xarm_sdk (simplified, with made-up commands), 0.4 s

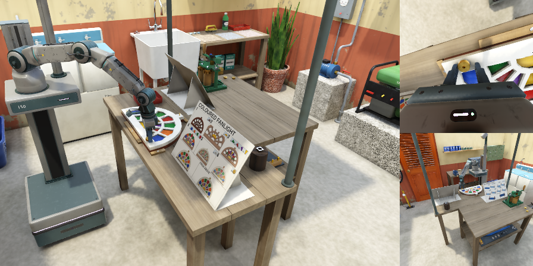R 571 455 54, 1 0 -100, -98 19 -1, 40. Base. Camera 1780 41 870, -73 43 -53, 49 87 3
arm.set_servo_cartesian([570.6, 455.2, 54.2, -179.7, 0.0, -100.9])
arm.set_gripper_position(312)
base.move(0.0, 0.0, 0.0)

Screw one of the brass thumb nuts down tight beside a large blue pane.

arm.set_servo_cartesian([572.2, 451.1, 55.1, -179.8, -0.1, -44.2])
